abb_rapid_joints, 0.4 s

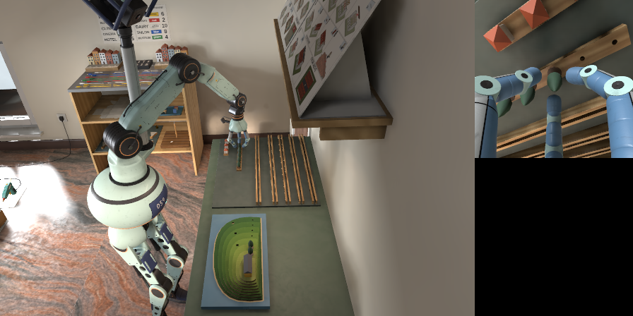R joints -56 48 88 -5 42 15, 313 474 893, 0 0 -100, 71 71 0, 32, tips 0 -24 146, 21 12 147, -20 12 146. Torso joints 320. Base. Camera 821 -1022 1909, -27 77 -57, 95 29 -6
MoveAbsJ [-55.9,48.1,87.8,-5.1,41.8,14.6], vmax, fine, tool0;
g_MoveTo 31.6;
Set_thumb [0.0,-23.9,146.5];
Set_index [20.8,11.9,146.5];
Set_middle [-20.3,12.0,146.5];
Set_torso [319.6];
Set_base [0.0,0.0,0.0];

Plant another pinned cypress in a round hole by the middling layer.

MoveAbsJ [-55.8,50.1,87.6,-5.3,40.0,14.8], vmax, fine, tool0;
g_MoveTo 32.1;
Set_thumb [0.0,-24.2,146.5];
Set_index [21.1,12.0,146.6];
Set_middle [-21.2,11.9,146.6];
